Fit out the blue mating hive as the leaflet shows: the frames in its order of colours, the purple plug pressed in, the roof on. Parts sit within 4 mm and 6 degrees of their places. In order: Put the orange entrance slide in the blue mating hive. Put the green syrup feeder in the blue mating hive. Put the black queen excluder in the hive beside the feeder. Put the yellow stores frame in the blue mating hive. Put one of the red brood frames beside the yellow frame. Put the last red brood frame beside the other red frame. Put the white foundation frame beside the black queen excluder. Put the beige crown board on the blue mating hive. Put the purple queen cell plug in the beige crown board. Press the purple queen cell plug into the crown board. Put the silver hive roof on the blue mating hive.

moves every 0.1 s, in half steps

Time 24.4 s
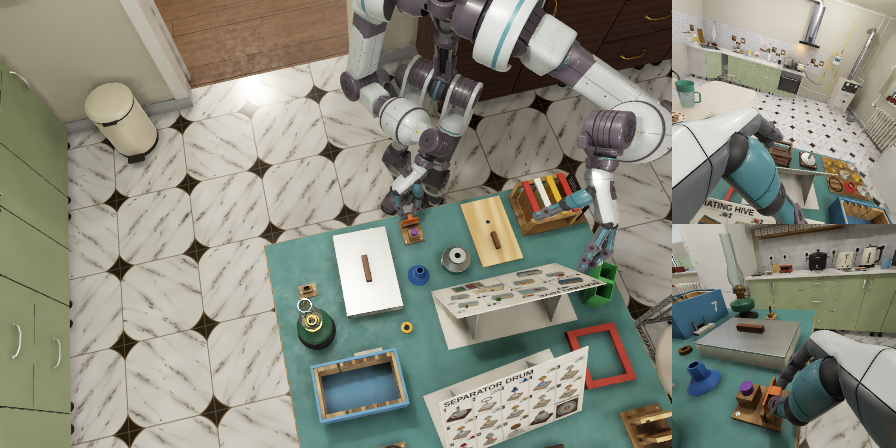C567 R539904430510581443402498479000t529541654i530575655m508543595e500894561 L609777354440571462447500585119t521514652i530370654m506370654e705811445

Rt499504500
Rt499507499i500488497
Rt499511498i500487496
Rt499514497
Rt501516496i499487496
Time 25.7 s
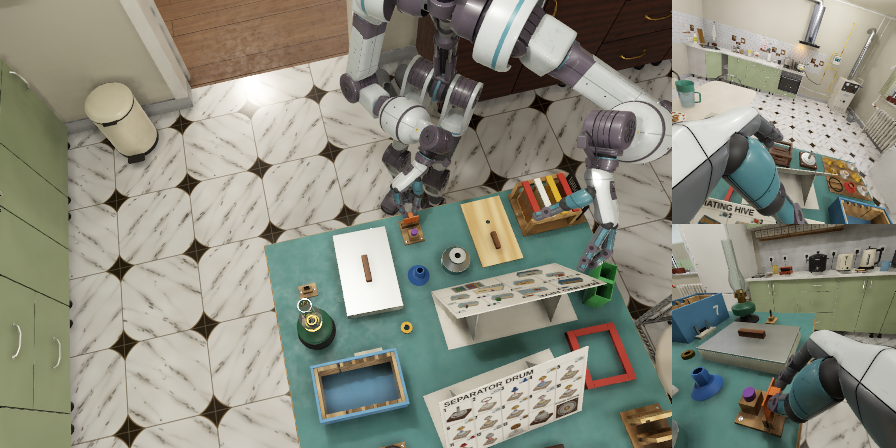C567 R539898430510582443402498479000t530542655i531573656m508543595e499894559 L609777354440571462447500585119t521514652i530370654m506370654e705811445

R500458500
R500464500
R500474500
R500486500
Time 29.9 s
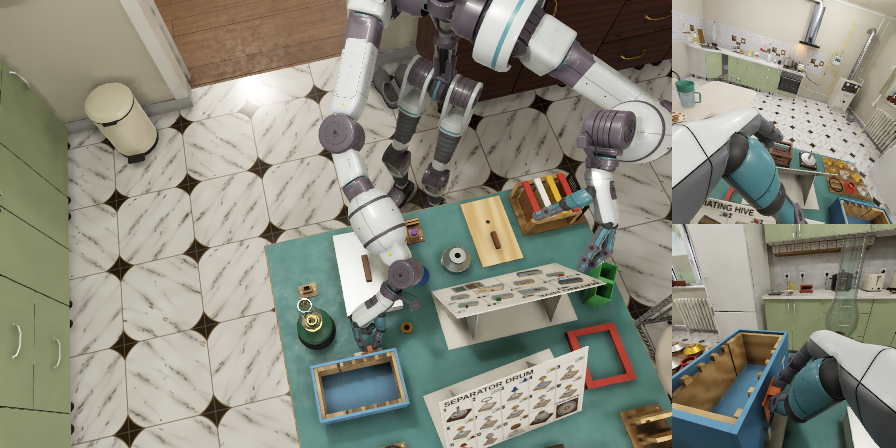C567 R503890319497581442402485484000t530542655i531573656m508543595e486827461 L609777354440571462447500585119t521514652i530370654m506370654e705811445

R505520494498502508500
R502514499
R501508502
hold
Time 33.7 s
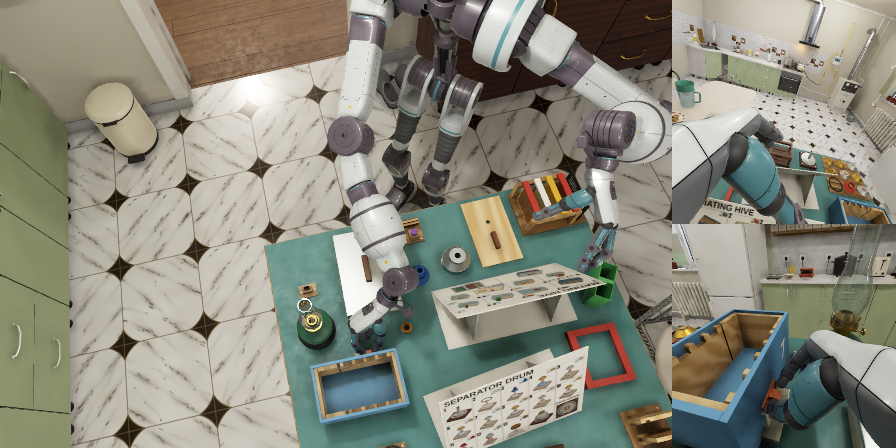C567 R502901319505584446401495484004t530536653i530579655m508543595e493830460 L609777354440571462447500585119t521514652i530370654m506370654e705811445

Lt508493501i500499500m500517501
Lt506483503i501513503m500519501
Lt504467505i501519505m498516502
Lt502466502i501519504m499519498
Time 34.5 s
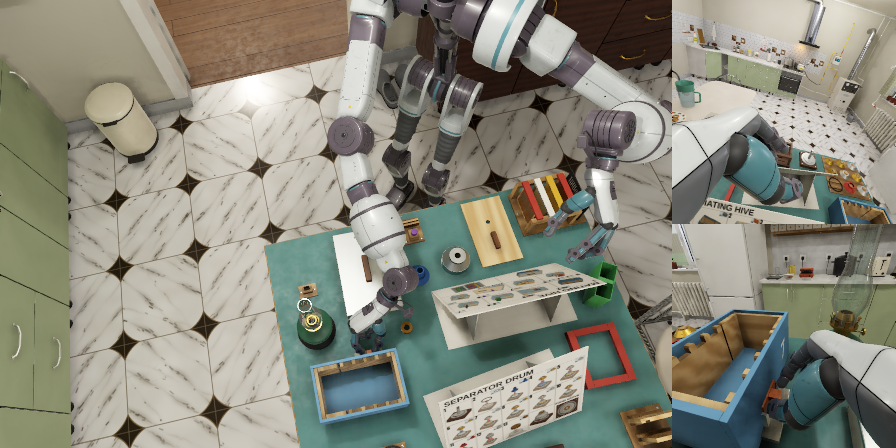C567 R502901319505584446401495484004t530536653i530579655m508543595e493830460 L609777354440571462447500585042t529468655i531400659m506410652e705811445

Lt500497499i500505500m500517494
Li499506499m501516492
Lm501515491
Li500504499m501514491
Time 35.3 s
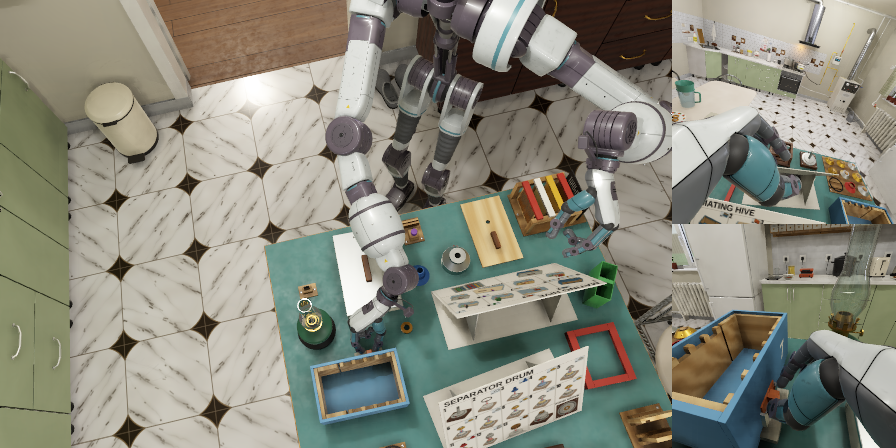C567 R502900319504584446401495484004t530536653i530579655m508543595e490830461 L610778354440571462447500585014t529464654i530414657m507446630e705813446

R495460535e435496518 L541540504501510497500i500505498m501510488
R494452548e421498527 L557554502502512496500m500509487
R492454563e415504536 L571566505502516496500i500502499m500506488
R492460581e406510547 L581572505502518496500m500503491
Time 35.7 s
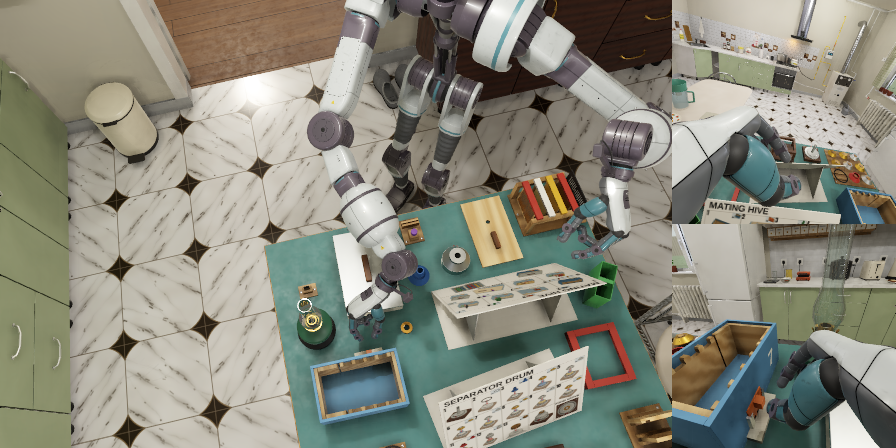C567 R501892327504584446401495484004t530536653i530579655m508543595e475830466 L619787354439572468454500589005t529464654i530419655m508459615e703828456

R490468599499498498500e402514559 L588574505501520494500m500501493
R488478610e404518568 L590574504503522493500m500499494
R484480615499500498500e409516572 L590570504503522493500m500499494
R479482616499500498500e414516573 L590570504500522493500m500498495
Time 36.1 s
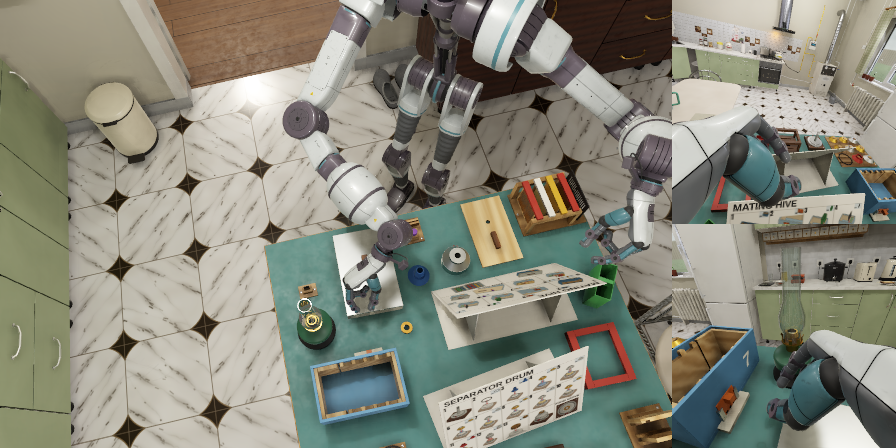C567 R499885347505583444402495483004t530536653i530579655m508543595e456833479 L636801355437575478467501595004t529465654i530420654m507461605e701841470

R475482613497498499500e416512576 L590572504500524493500m500498495
R470478612497498499500e420504578 L590572504500524493500m500498495
R467480612e424502581 L589572503502524492500m500498495
R460480609499500498500e426498584 L587572504502524492500
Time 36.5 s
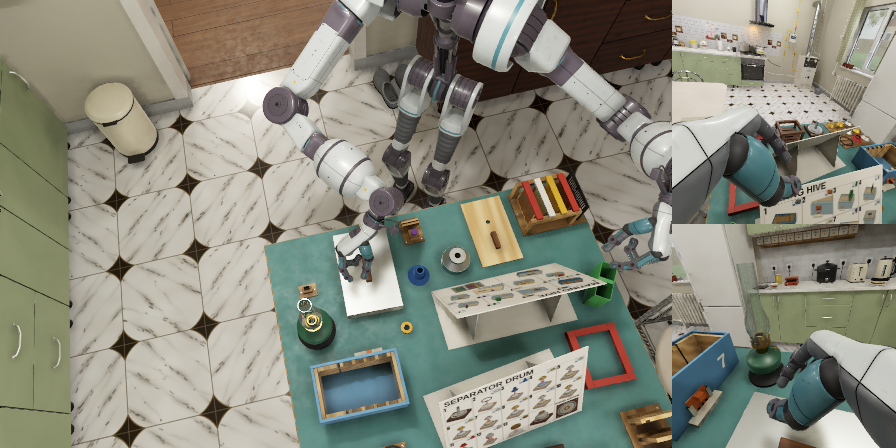C567 R493881373506581442402495483004t530536653i530579655m508543595e440835495 L657818357438578489486502599005t529465654i530420654m507458597e700847479

R457482607498500497500e427496588 L584574503502526492500
R450478604496500498500e429490594 L584576503500526493500
R447478604496498498500e431486598 L582580503500524493500
R443476601e434482603 L577584503499524491500
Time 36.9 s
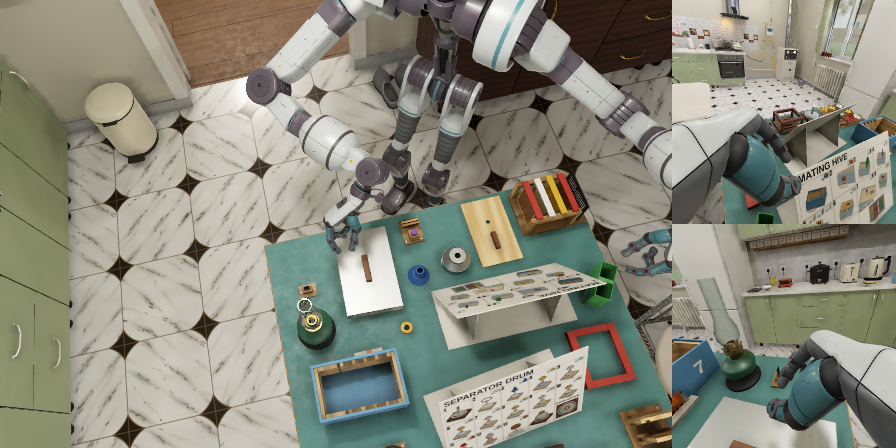C567 R485877392507580440402496483004t530536653i530579655m508543595e426833514 L672832357441581499502502600006t529465654i530420654m507457595e700847482

R439478599496498498500e438478608 L573588504499524491500
R434476595e440470611 L567590503497524492500
R430480593496500498500e443464616 L564594502498524494500
R425476589496500498500e448458620 L556598501500522493500
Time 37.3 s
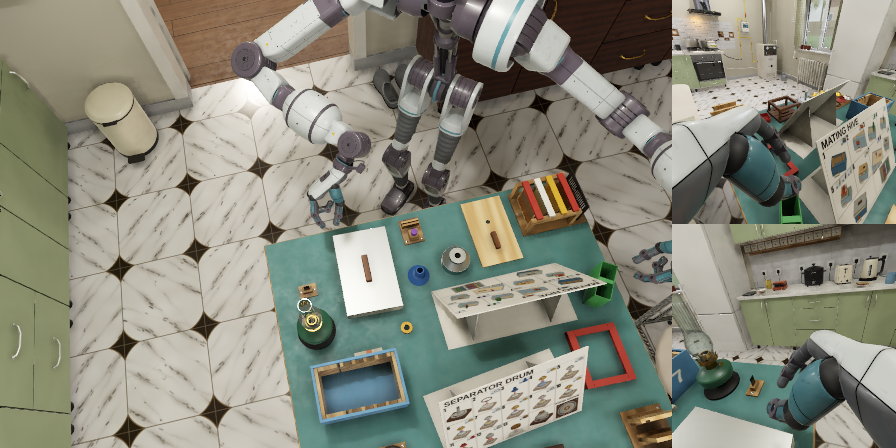C567 R473873412509578438402496482004t530536653i530579655m508543595e415828537 L687850358445583508519503598006t529465654i530420654m507457595e700847481

R423476586496498498500e455452625 L546600500499520491500
R419478584496498498500e460446629 L534594501497516492500
R416478579496498498500e467442629 L524582500498514494500
R412478577496498498500e476436628 L516564499499510496500
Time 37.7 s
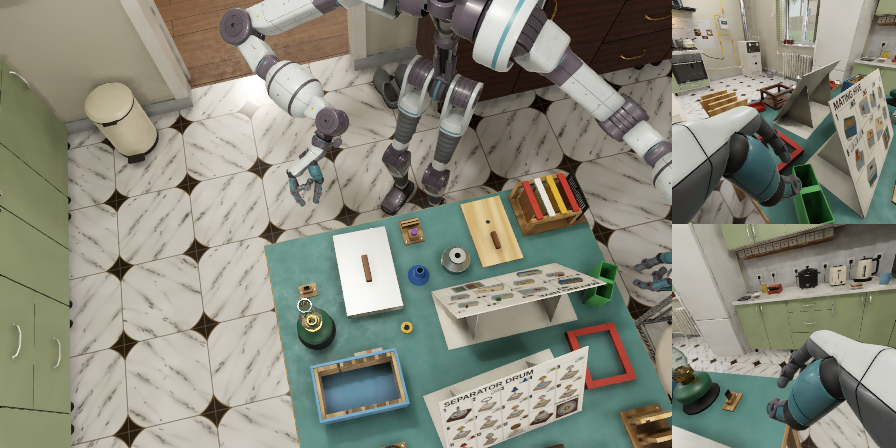C567 R455867431510576435402497481004t530536653i530579655m508543595e407818562 L697871359450586514533503594006t529465654i530420654m507457595e699847479

R410478571496500498500e483434628 L509546499499506496500
R405476567496500498500e492430624 L504526499
R406476564496498498500e499428619 L503512501499502498500
R402478562496498498500e508430611
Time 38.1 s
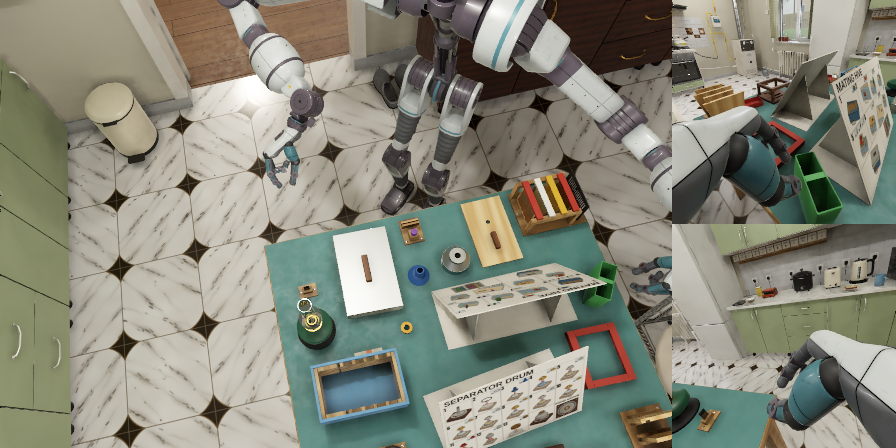C567 R437863445512574433402498480004t530536653i530579655m508543595e405804587 L698878359452586516536503593006t529465654i530420654m507457595e699848478

R400478556e512432603 L500500500
R397478551497500499500e516436591
R398480545496500498500
R403484539
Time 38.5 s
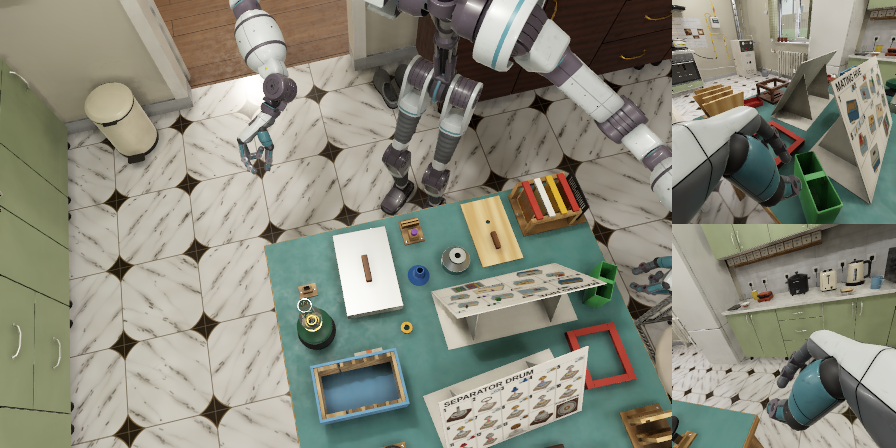C567 R419859454512572432402498480004t530536653i530579655m508543595e408791606 L698878359452586515536503593006t529465654i530420654m507457595e699848478

R414482530497500499500
R435488522
R454492514498500501500
R472494509498500501500
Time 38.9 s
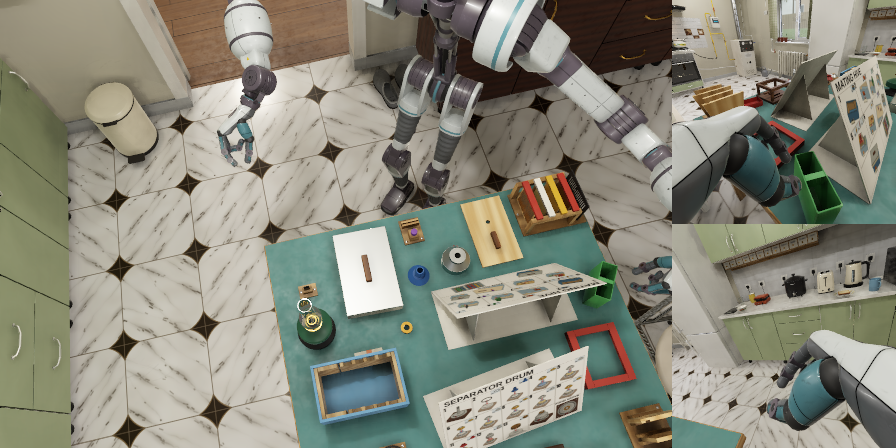C567 R403856460513571431402499480004t530536653i530579655m508543595e411785614 L698878359452587515536503593006t529465654i530420654m507457595e699848478

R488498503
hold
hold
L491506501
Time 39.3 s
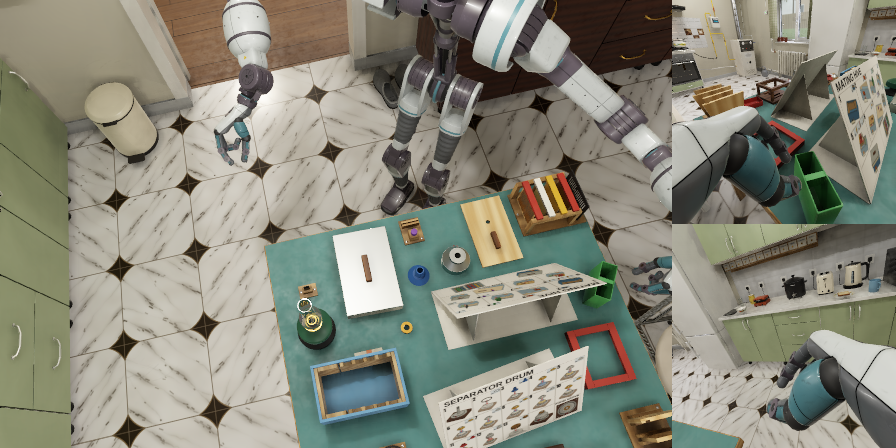C567 R401856461513571431402498480004t530536653i530579655m508543595e411785615 L698878359452587515536503593006t529465654i530420654m507457595e699848478

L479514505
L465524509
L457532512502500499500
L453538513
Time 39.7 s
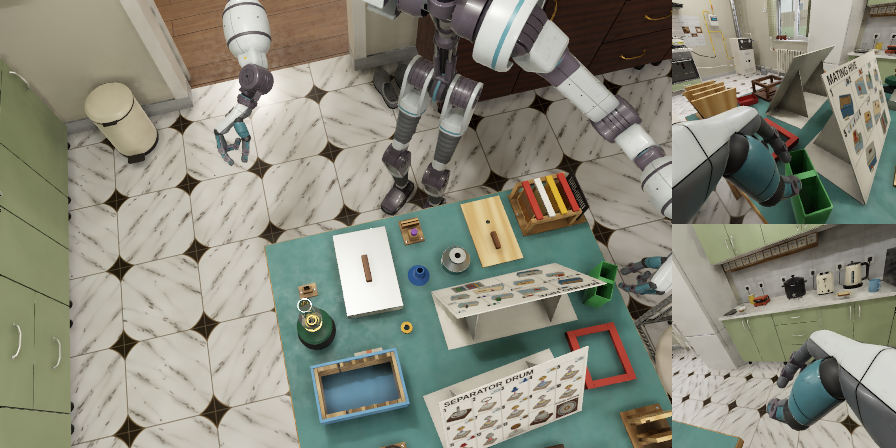C567 R401856461513571431402498480004t530536653i530579655m508543595e411785615 L691883361453587516537502593006t529465654i530420654m507457595e697851481

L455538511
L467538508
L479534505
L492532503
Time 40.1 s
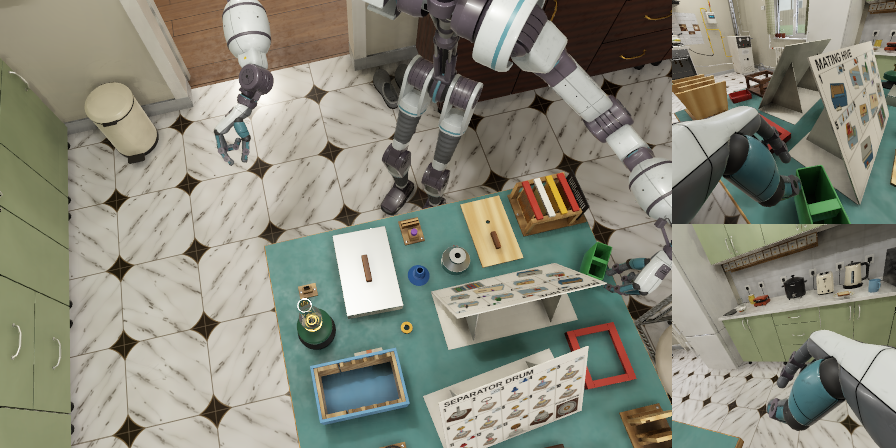C567 R401856461513571431402498480004t530536653i530579655m508543595e411785615 L684891362453587516537502593006t530465654i530420654m507457595e694856484

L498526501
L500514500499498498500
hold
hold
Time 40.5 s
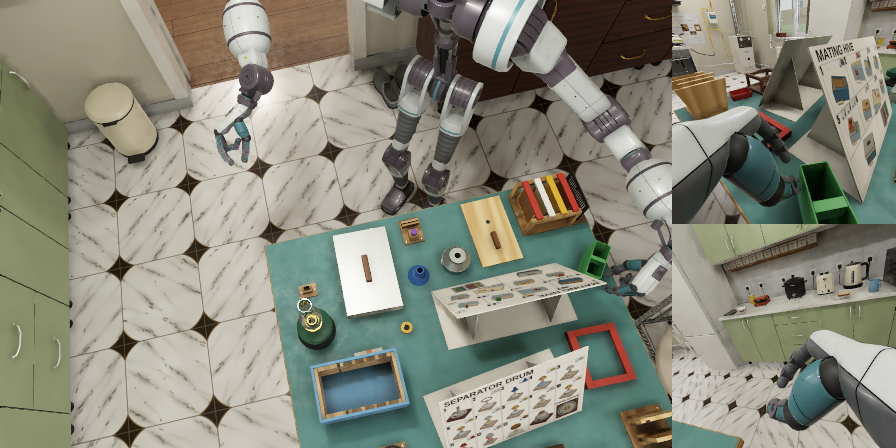C567 R401856461513571431402498480004t530536653i530579655m508543595e411785615 L684893362453587516536503593006t530465654i530420654m507457595e693857485

hold
hold
L500490500
L500476500
L500460500
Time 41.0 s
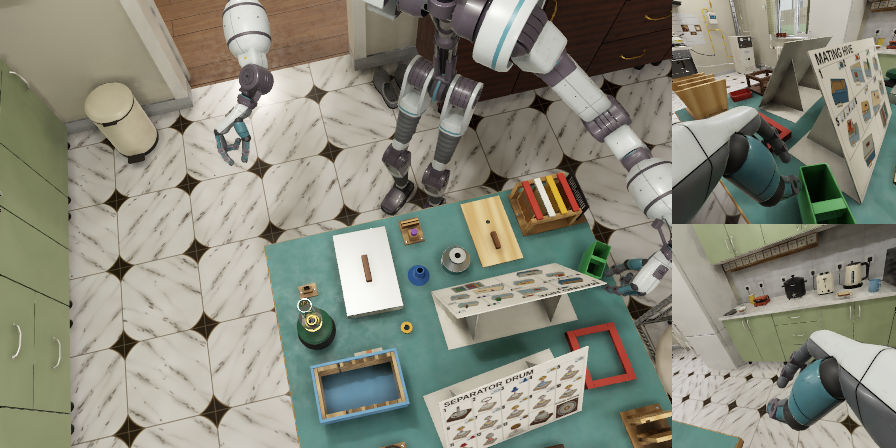C567 R401856461513571431402498480004t530536653i530579655m508543595e411785615 L684891362453587515536503593006t530465654i530420654m507457595e693857485

L502452503500502500500
L511454517500504500500
L522462533500508500500
L530470547501510502500
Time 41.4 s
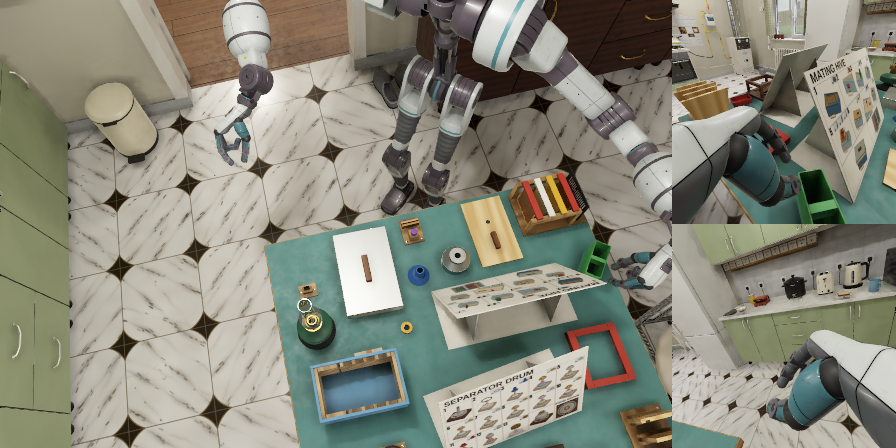C567 R400856461513571431402498480004t530536653i530579655m508543595e411785615 L687882366454587516538503592006t530465654i530420654m507457595e696854486

L532476551501510502500
L525484541501508502500
L519490528500506500500
L509494513
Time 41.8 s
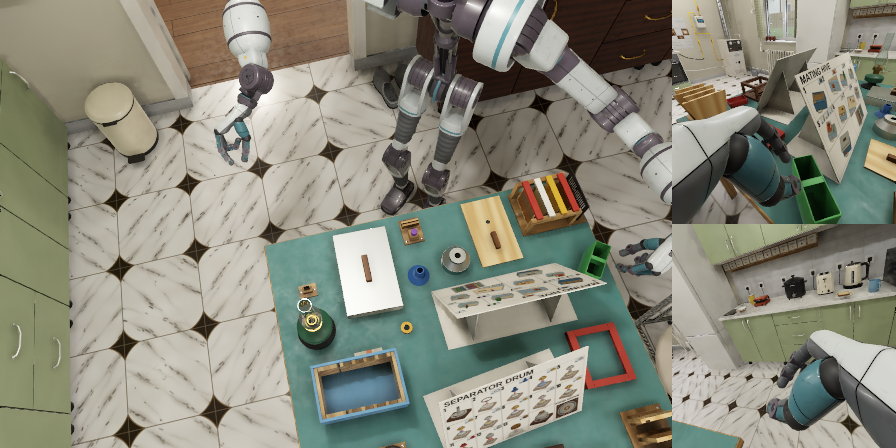C567 R401856461513571431402498480004t530536653i530579655m508543595e411785615 L692879374454587519543503590006t530465654i530420654m507457595e698853491

hold
hold
hold
L492508503
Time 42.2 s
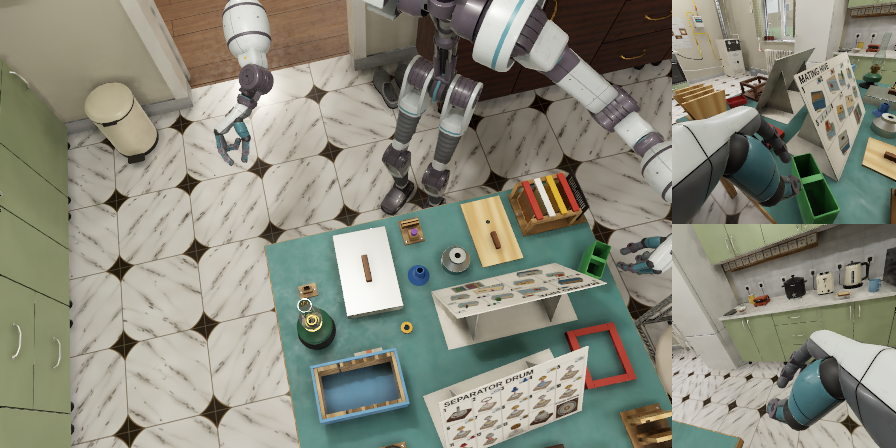C567 R401856461513571431402498480004t530536653i530579655m508543595e411785615 L692878375455587519544503590006t530465654i530420654m507457595e698852491

L485516506
L472526512
L464532515501502502500
L461540517
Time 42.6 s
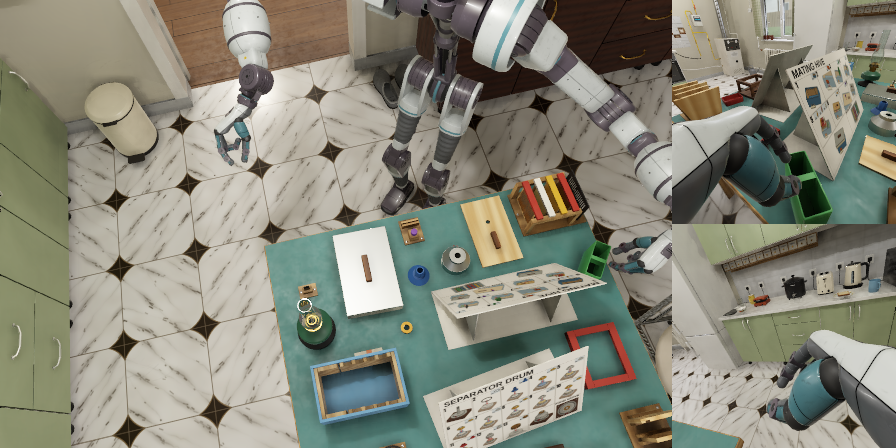C567 R401856461513571431402498480004t530536653i530579655m508543595e411785615 L688882376455587519544503590006t530465654i530420654m507457595e696855494

L464540515
L476538511
L487534506
L494530502
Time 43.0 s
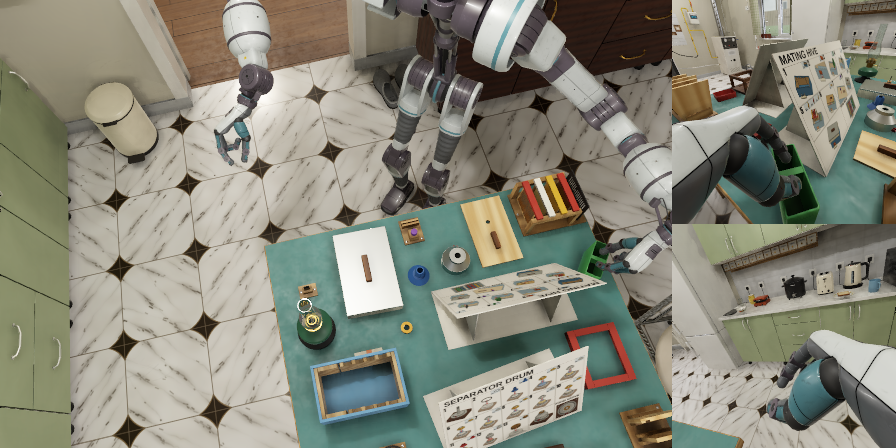C567 R401856461513571431402498480004t530536653i530579655m508543595e411785615 L682891379454587520545503589006t530465654i530420654m507457595e693859497

L498522501
L500512500
hold
hold
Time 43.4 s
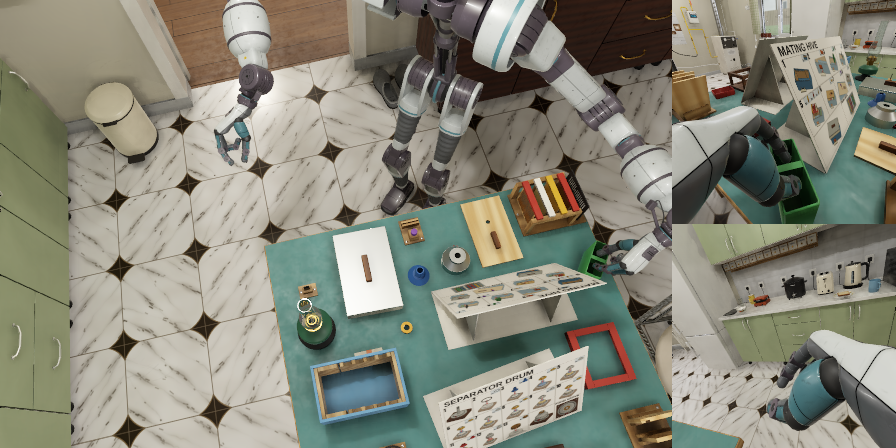C567 R401856461513571431402498480004t530536653i530579655m508543595e411785615 L682894379454587520545503589006t530465654i530420654m507457595e692860497

hold
Lt500489500i500510499
hold
Li500511499
Lt499496500i500512498
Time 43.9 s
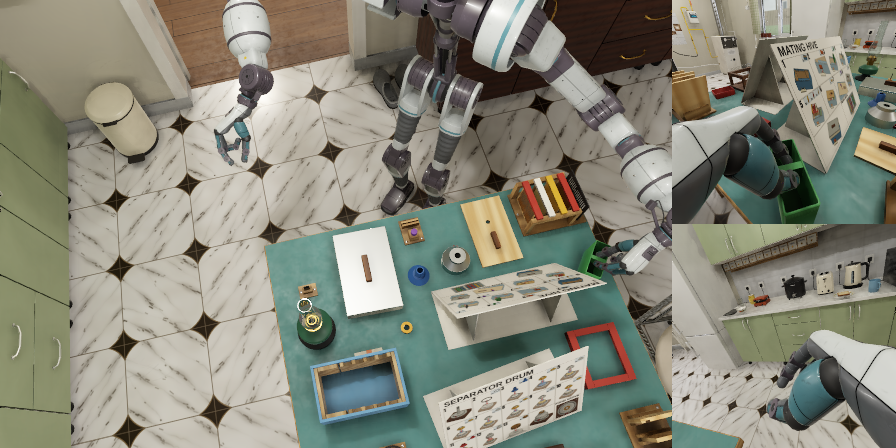C567 R401856461513571431402498480004t530536653i530579655m508543595e411785615 L682894379454587520545503589000t530457654i530427654m507457595e692860497

Lt499493499i500513497
Lt499489497i499513495
Lt498484495i499512495
Lt499481494
Lt501478493
